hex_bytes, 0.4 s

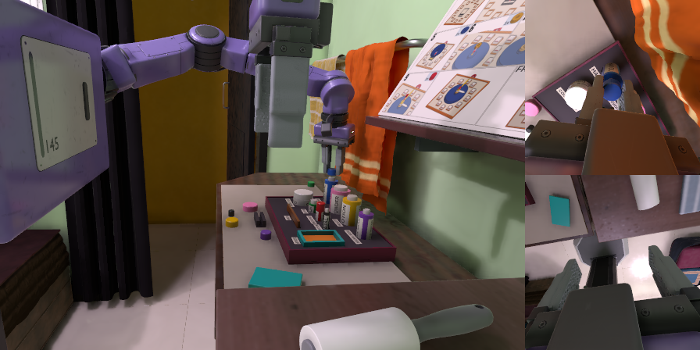R 14 35 337, 0 100 0, 14 0 -99, 94. L 199 198 874, 10 98 15, 83 0 -56, 25. Base. Camera 333, 1 25 97, 100 -4 0

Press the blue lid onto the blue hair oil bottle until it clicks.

8008008008008008000007FA7F4802800800800FEB800800800
